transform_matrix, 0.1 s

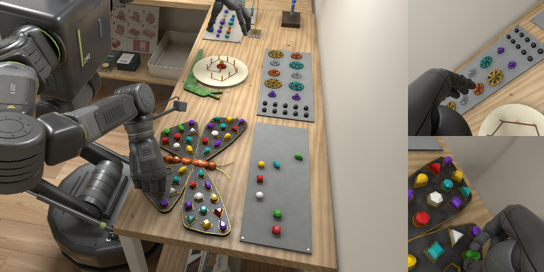R 373 -306 806, 0 0 -100, 50 -87 0, 2, tips 15 35 125, 16 59 126, 7 44 67, -10 42 59, -21 41 54. L 449 231 961, 0 0 -100, -100 0 0, 96, tips 15 12 123, 21 -106 124, 4 -106 125, -13 -107 122, -28 -104 102. Base. Camera 583 -776 1467, -15 71 -69, 98 20 0
right matrix: 0.869 0.495 -0.001 0.373 0.495 -0.869 -0.005 -0.306 -0.003 0.004 -1.000 0.806; gripper: 0.002; thumb: 0.015 0.035 0.125; index: 0.016 0.059 0.126; middle: 0.007 0.044 0.067; ring: -0.010 0.042 0.059; little: -0.021 0.041 0.054
left matrix: 0.001 -1.000 -0.002 0.449 -1.000 -0.001 -0.001 0.231 0.001 0.002 -1.000 0.961; gripper: 0.096; thumb: 0.015 0.012 0.123; index: 0.021 -0.106 0.124; middle: 0.004 -0.106 0.125; ring: -0.013 -0.107 0.122; little: -0.028 -0.104 0.102
base: 0.000 0.000 0.000

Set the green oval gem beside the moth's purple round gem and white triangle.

right matrix: 0.868 0.496 -0.001 0.372 0.496 -0.868 -0.005 -0.306 -0.003 0.003 -1.000 0.807; gripper: 0.000; thumb: 0.016 0.035 0.125; index: 0.016 0.058 0.126; middle: 0.006 0.044 0.067; ring: -0.010 0.041 0.059
